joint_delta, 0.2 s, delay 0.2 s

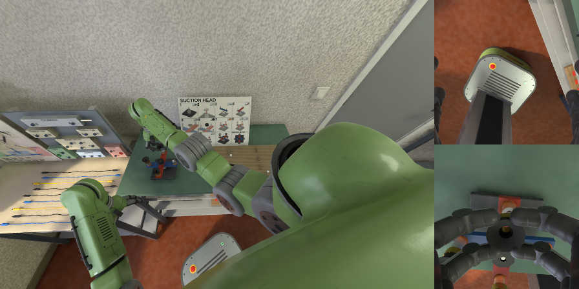R joints -13 39 44 14 140 119 -92, 652 -64 120, 0 0 -100, -43 -90 0, 8, tips 18 -13 130, 18 11 130, -18 11 130, -18 -12 130. L joints -1 -30 73 69 122 145 -118, 435 191 70, 0 0 -100, 48 -88 0, 126, tips 18 74 147, 18 -74 147, -18 -74 147, -18 74 147. Torso joints 752. Base. Head -35 52. Camera 96 -43 743, 51 -36 -79, -57 -82 0

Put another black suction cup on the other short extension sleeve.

R501494507501499502498492t500503498i500494497m500495498r500507496 B500500500
